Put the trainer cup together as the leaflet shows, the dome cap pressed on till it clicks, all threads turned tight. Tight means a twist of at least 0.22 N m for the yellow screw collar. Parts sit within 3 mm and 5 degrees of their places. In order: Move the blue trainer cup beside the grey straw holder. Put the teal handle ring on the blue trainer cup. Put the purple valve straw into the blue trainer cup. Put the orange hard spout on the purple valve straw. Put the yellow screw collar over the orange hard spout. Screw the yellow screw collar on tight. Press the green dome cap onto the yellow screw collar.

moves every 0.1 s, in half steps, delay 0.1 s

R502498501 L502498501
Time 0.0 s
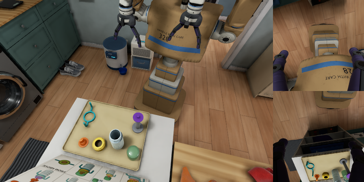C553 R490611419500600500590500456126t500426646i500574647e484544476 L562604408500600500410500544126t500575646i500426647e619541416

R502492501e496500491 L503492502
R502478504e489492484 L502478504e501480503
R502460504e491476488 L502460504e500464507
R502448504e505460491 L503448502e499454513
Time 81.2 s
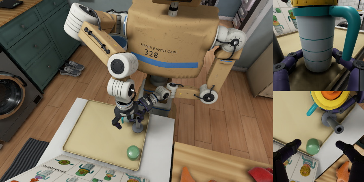C553 R496645314509599493593494537073t500455646i500545646e460559364 L492673342417513446445500584052t500533645i500464647e604660369

R515534418482440499500
R512536426485452498500
R510536450489472498500
R507538474493488500500
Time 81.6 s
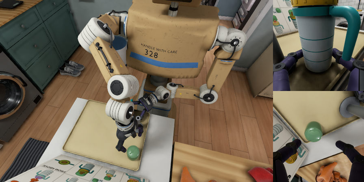C553 R498652299514598489571497570073t500455646i500545646e470569359 L492673342417513446445500584052t500533645i500464647e604660369

R501526494e510536492
R502512501e503522495
hold
R500498504500500500500
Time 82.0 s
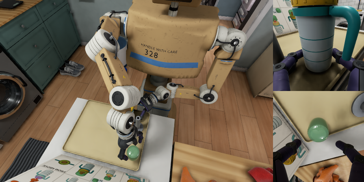C553 R499659293515598487564500577073t500455646i500545646e473575357 L492673342417513446445500584052t500533645i500464647e604660369

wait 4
Lt500478494i500536489
R500496504
hold
hold
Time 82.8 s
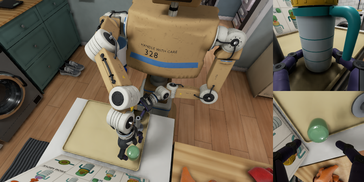C553 R499659293515598487564500577073t500455646i500545646e473575357 L492673342417513446445500584052t500534645i500465647e604660369

R499522502
R499546502
R498556503
R498546503
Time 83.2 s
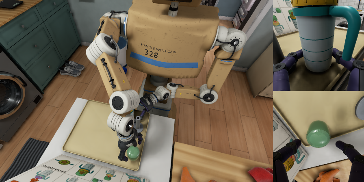C553 R499665293515598488564500577073t500455646i500545646e473578356 L492673342417513446445500584052t500534645i500465647e604660369

R501536503
R502526504
R501514503
hold
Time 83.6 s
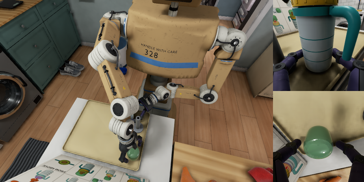C553 R499672293515598488564500577073t500455646i500545646e474584355 L492673342417513446445500584052t500534645i500465647e604660369

hold
Rt500505500i500495500
hold
R500498504t500505500i500495500
Rt500505500i500495500
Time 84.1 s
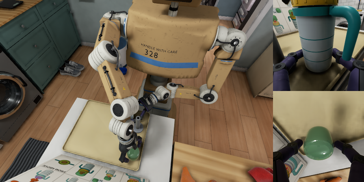C553 R499673293515598487564500577066t500458646i500542646e474585355 L492673342417513446445500584052t500534645i500465647e604660369

Rt500505500i500495500
Rt500505500i500495500
Rt500505500i500495500
Rt500501500i500499500
Rt500505499i500492499
Rt500509498i500484497
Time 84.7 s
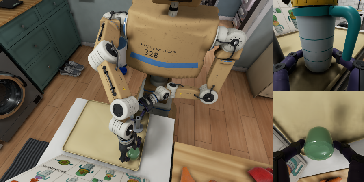C553 R499673293515598487564500577055t500465646i500537647e473585355 L492673342417513446445500584052t500534645i500465647e604660369

R501496503t500512498i500481496
R501492503
R500484504t500514497i500481496
R498466508
R493448515
R486436531
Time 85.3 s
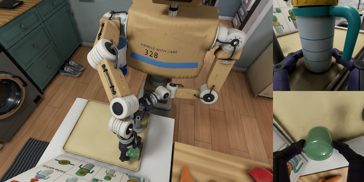C553 R499670294515598487564500577050t500466646i500534646e473582356 L492673342417513446445500584052t500534645i500465647e604660369

R476430551e435442519
R472424562
R467418569
R466418571
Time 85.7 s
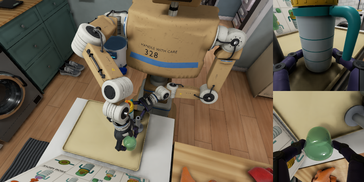C553 R494656302515598486564501576050t500467646i500534646e460570360 L492673342417513446445500584052t500534645i500465647e604660369

R466416571
R467418569
R466416571
R468420572
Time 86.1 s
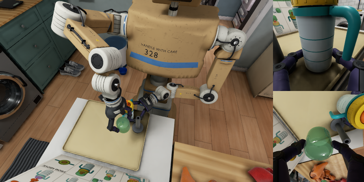C553 R487639316515598486564501576050t500467646i500534646e445557370 L492673342417513446445500584052t500534645i500465647e604660369

R475422576
R496440580e471462555
R520464582
R538494568
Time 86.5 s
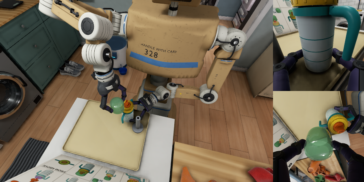C553 R482625329516598486564501576050t500467646i500534646e436549382 L492673342417513446445500584052t500533645i500464647e604660369

R546516544
R538530526
R523530516
R511518509
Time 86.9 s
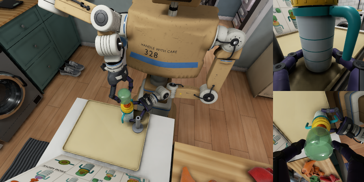C553 R489625340515598487564501576050t500467646i500534646e436548383 L492673342417513446445500584052t500534645i500465647e604660369

hold
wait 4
R502498501
hold
hold
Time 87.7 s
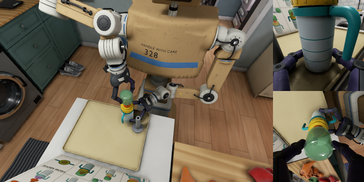C553 R491629342515598487564500577050t500467646i500534646e436549382 L492673342417513446445500584052t500534645i500465647e604660369

R503498502
hold
R502500501
R503514499
R502530497
R503536499
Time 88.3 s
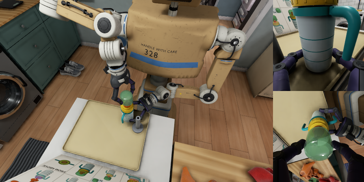C553 R491631341515598487564500577050t500467646i500534646e436550381 L492673342417513446445500584052t500534645i500465647e604660369

R502534501
R501526503
R501516503
R502510501
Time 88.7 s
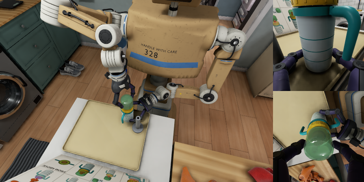C553 R491638341515598488564500577052t500466646i500535646e436554378 L492673342417513446445500584052t500534645i500465647e604660369

R503510502
R503510502
R502508501
R502510501
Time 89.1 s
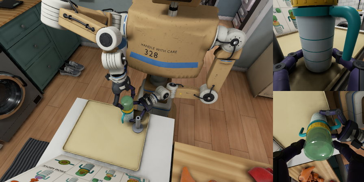C553 R491640341515598487564500577052t500466646i500535646e436555377 L492673342417513446445500584052t500534645i500465647e604660369

R502514501
hold
hold
R501504503
R501496503e503494502
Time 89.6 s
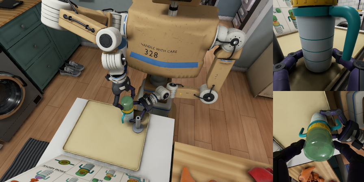C553 R491641341516598487564500577052t500466645i500535646e436556376 L492673342417513446445500584052t500533645i500464647e604660369

R502492501e505490503
R503488502
R503488502
hold
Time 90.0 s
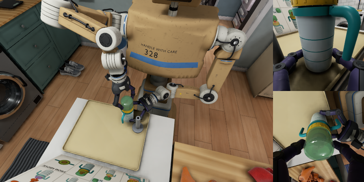C553 R491640341515598488564500577053t500466645i500535646e436554377 L492673341417513446445500584052t500534645i500465647e604660369

hold
hold
R501498503
R501502503t500510498i500485497 Lt500484497i500527493
Rt500503500i500495500 Lt500494499i500510499
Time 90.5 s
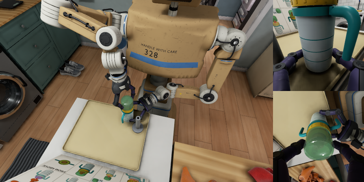C553 R491640341515598487564500577053t500466645i500535646e436554377 L492673342417513446445500584052t500534645i500465647e604660369

R502498501t500499500i500501500 Lt500501500i500499500
Rt500497500i500503500 Lt500503500i500497500
Rt500495500i500505500 Lt500505500i500495500
Rt500487500i500512500 Lt500514500i500487499
Rt500490500i500509500 Lt500512500i500490499
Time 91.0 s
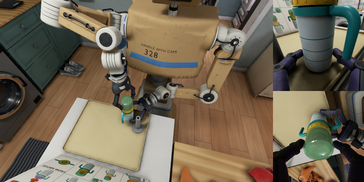C553 R491640341515598487564500577059t500462646i500538647e436555377 L492673342417513446445500584059t500537645i500461647e604660369

Lt500507500
Li500498500
hold
R502494501 L504496505
R501476503 L519492514i500501500
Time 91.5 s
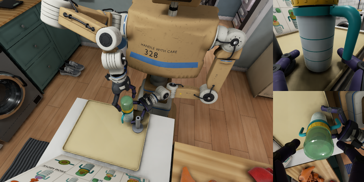C553 R491640341515598487564500577078t500452646i500547647e436555377 L492673342417513446445500584080t500548646i500451646e604660369

R501454503 L540486527
R500438504 L561480539
R494430506 L573472549
R473436514 L567460543e552502515
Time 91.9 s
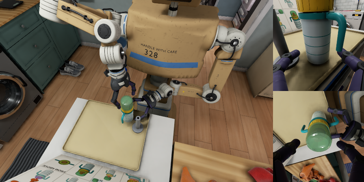C553 R491632341516598487564500576078t500452646i500547647e436551380 L499671347417513446445500584080t500548646i500452646e610661371

R454444521 L555450536
R442456526 L537454525
R442462526 L525464517
R454470521 L513480510
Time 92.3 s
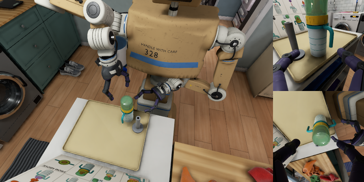C553 R484622344516598487564500576078t500452646i500547647e430547390 L510664354417513446446500584080t500548646i500452646e619661375

R469478516
R486488508e497492517
Re503492507
R502496501
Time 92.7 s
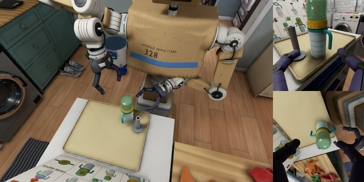C553 R475617348516598487564500577078t500452646i500547647e426546396 L512661355417513446445500584080t500548646i500452646e620662376

hold
hold
hold
hold
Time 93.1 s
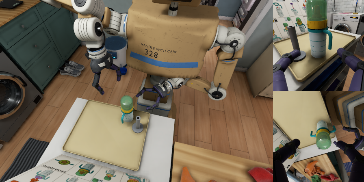C553 R475616347515598487564500577078t500452646i500547647e426546396 L512661355417513446445500584080t500548646i500452646e620662376

hold
hold
hold
hold
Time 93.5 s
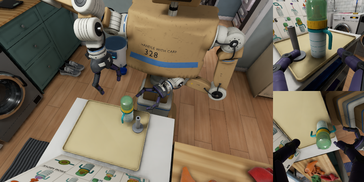C553 R475616347515598487564500577078t500452646i500547647e426546396 L512661355417513446445500584080t500548646i500452646e620662376

done
